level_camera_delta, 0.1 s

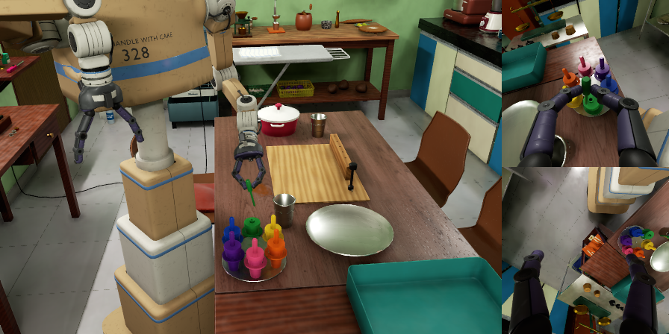R -322 419 883, 0 100 0, 74 0 68, 126, tips 0 -74 146, 0 74 147. L -17 676 1138, 2 51 -86, -98 18 8, 9, tips 0 15 146, 0 -11 146. Base. Camera 882, -1 48 88, 100 2 0

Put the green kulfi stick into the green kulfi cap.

R500500500 L501495484498485515491t500495498i500506498
